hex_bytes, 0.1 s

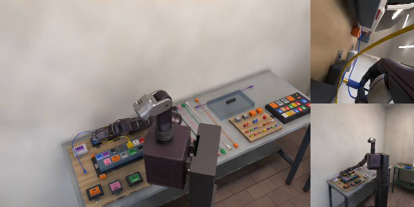R -437 1240 1164, -79 40 46, -56 -15 -82, 0, tips 13 30 91, 16 43 92, 6 38 53, -8 36 47, -18 36 43. Base. Camera 1311, -4 65 75, 100 6 0

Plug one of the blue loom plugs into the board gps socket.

800800800800800800FFF7F47E680D7F381980D800800800800800800800800800800800800
